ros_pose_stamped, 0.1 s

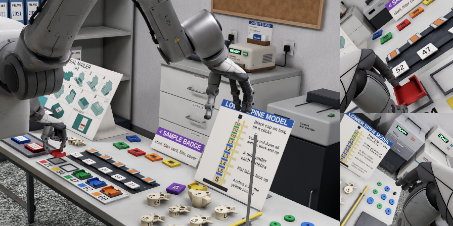R 486 -426 401, 0 0 -100, 100 0 0, 104, tips 9 -10 133, 25 112 135, 7 113 135, -11 113 131. L 454 372 49, 0 -2 -100, -100 -5 0, 21, tips 14 -24 134, 17 -75 135, 7 -48 68, -11 -47 61. Base. Camera -470 -1332 782, 62 73 -29, 77 -64 5
right_pose: {position: {x: 0.4862, y: -0.4256, z: 0.4013}, orientation: {x: -0.707, y: -0.707, z: 0.000, w: 0.001}}
right_gripper: {position: 0.1037}
right_thumb: {thumb_x: 0.0088, thumb_y: -0.0099, thumb_z: 0.1331}
right_index: {index_x: 0.0249, index_y: 0.1122, index_z: 0.1349}
right_middle: {middle_x: 0.0065, middle_y: 0.1127, middle_z: 0.1353}
right_ring: {ring_x: -0.0114, ring_y: 0.1131, ring_z: 0.1313}
left_pose: {position: {x: 0.4542, y: 0.3719, z: 0.0489}, orientation: {x: 0.723, y: -0.691, z: 0.007, w: 0.005}}
left_gripper: {position: 0.0215}
left_thumb: {thumb_x: 0.0142, thumb_y: -0.0238, thumb_z: 0.1338}
left_index: {index_x: 0.0167, index_y: -0.0746, index_z: 0.1354}
left_middle: {middle_x: 0.0072, middle_y: -0.0484, middle_z: 0.0677}
left_ring: {ring_x: -0.0111, ring_y: -0.0465, ring_z: 0.0606}
base: {forward: 0.0000, left: 0.0000, turn_left: 0.000}

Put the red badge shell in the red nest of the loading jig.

right_pose: {position: {x: 0.4863, y: -0.4260, z: 0.4010}, orientation: {x: -0.707, y: -0.707, z: 0.000, w: 0.002}}
left_pose: {position: {x: 0.4517, y: 0.3767, z: 0.0427}, orientation: {x: 0.723, y: -0.691, z: 0.006, w: 0.005}}
left_gripper: {position: 0.0062}
left_thumb: {thumb_x: 0.0142, thumb_y: -0.0378, thumb_z: 0.1308}
left_index: {index_x: 0.0183, index_y: -0.0604, index_z: 0.1321}
left_middle: {middle_x: 0.0072, middle_y: -0.0479, middle_z: 0.0681}
left_ring: {ring_x: -0.0111, ring_y: -0.0466, ring_z: 0.0607}
base: {forward: -0.0001, left: 0.0001, turn_left: 0.000}
